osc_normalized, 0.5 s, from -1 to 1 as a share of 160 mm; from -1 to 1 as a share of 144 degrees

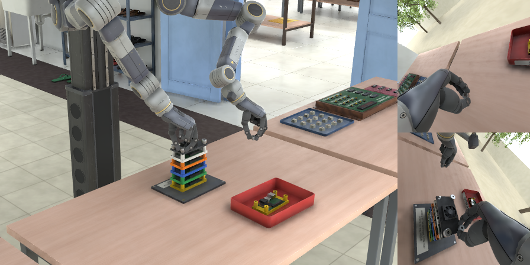R 406 -50 962, 0 0 -100, 67 74 0, 9, tips 15 33 124, 23 57 125, 6 57 125, -10 42 56, -22 41 51. L 436 267 918, 0 0 -100, -73 -68 0, 9, tips 15 -33 124, 24 -56 126, 6 -58 125, -10 -43 56, -22 -42 51. Base. Camera 1613 -1261 1686, -64 68 -37, 72 69 1

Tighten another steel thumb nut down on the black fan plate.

[0.009, 0.004, 0.001, 0.002, 0.001, -0.382, 1.00, 0.000, 0.000, 0.000, 0.000, 0.000, 0.000, 0.000, 0.006, 0.000, 0.000, 0.000, 0.000, 0.000, 0.000, 0.000, 0.000, 0.001, -0.001, 0.000, 0.000, 0.000, 1.00, 0.000, 0.000, 0.000, 0.000, 0.000, 0.000, 0.000, 0.000, 0.000, 0.000, 0.000, 0.000, 0.000, 0.000, 0.000, 0.000, 0.000, 0.000]
